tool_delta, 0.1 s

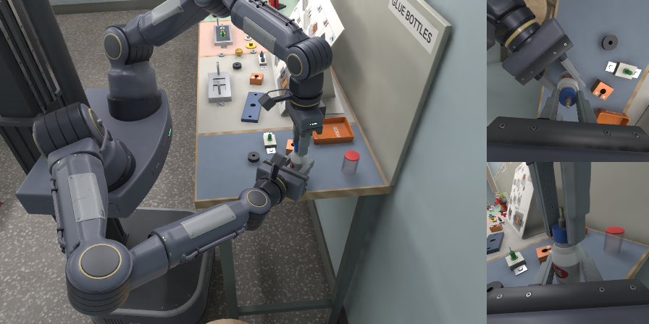R 120 639 663, 56 17 81, 82 0 -57, 40. L 113 580 654, 0 100 1, -22 -1 97, 27. Base. Camera 681, -2 69 72, 100 3 0

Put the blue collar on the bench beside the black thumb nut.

R500500500500500500493 L500499499501500459494 B500500500
